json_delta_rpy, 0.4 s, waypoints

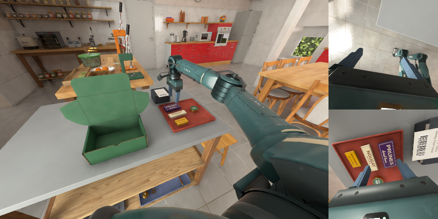R 617 -348 106, -1 0 -100, 100 -2 -1, 74. L 353 484 187, 0 0 -100, 0 -100 0, 110. Base. Head -26 36. Camera 108 -38 447, 73 -35 -59, -43 -90 0

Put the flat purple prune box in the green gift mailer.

{"right": {"position": {"x": 14.3, "y": -3.1, "z": -45.3}, "rotation": {"roll": -0.2, "pitch": -0.4, "yaw": 0.9}}, "left": {"position": {"x": -0.2, "y": 0.0, "z": 0.1}}, "base": {"forward": -0.1, "left": -0.2, "turn_left": 0.0}, "head": {"pan": 0.1, "tilt": 0.0}}
